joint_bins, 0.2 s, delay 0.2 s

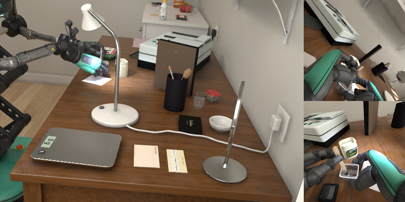R joints 27 25 -52 105 -1 -47 96, 509 46 19, 21 68 -70, 96 -28 2, 32, tips 15 21 124, 24 67 125, 7 68 125, -10 43 56, -22 42 51. L joints -4 25 -23 114 -41 -12 144, 505 74 92, 55 -83 -11, -83 -55 -1, 0, tips 15 -41 124, 24 -53 125, 6 -54 125, -11 -43 56, -22 -42 51. Torso joints 220. Base. Camera 737 -1382 529, 1 91 -41, 100 3 9

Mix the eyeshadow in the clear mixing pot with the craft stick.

128 128 128 128 128 128 128 46 128 128 128 128 128 128 128 128 128 128 128 128 128 128 128 129 128 127 128 129 127 128 0 128 128 128 128 128 128 128 128 128 128 128 128 128 128 128 128 128 128 128
